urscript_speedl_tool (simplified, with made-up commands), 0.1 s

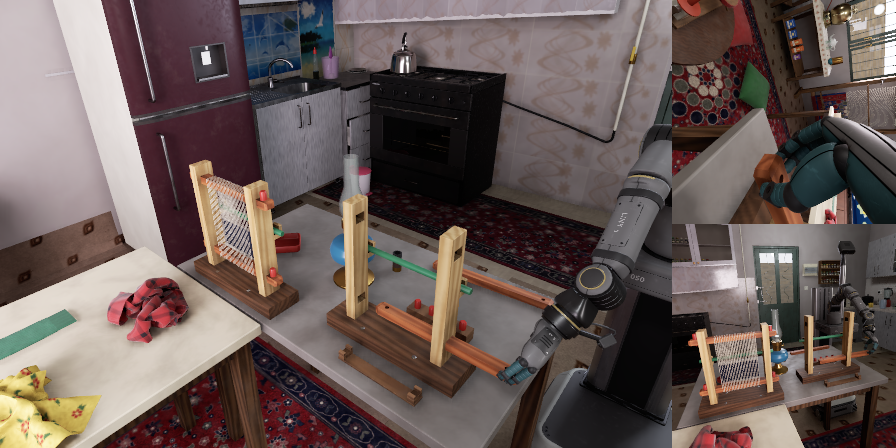R 296 639 598, -37 87 34, -68 0 -73, 21, tips 13 22 104, 18 55 105, 3 55 105. Base. Camera 1532, -2 47 88, 100 4 0

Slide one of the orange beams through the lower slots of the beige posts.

speedl(in_tool([-0.061, -0.001, 0.036, 0.00, 0.00, 0.00]), a=5)
rq_move(236)
set_thumb([0.000, 0.000, 0.000])
set_index([0.000, 0.000, 0.000])
set_middle([0.000, 0.000, 0.000])
set_base([0.000, 0.000, 0.00])
